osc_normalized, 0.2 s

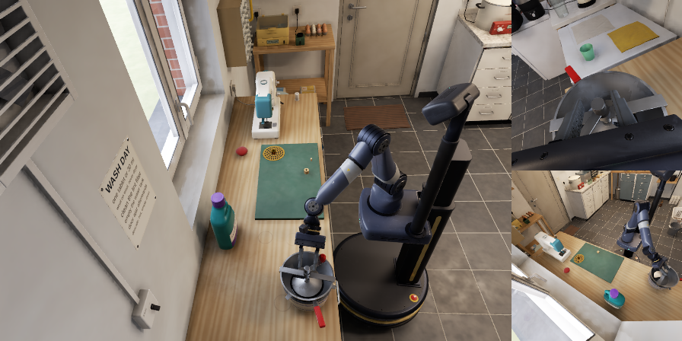R 409 486 199, 7 82 -57, 100 -9 0, 43. Base. Camera 374 1144 1371, 19 -69 -70, -98 -16 -10

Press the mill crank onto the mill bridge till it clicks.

[-0.010, -0.093, 0.090, 0.000, 0.000, 0.000, 0.22, 0.000, 0.000, 0.000]
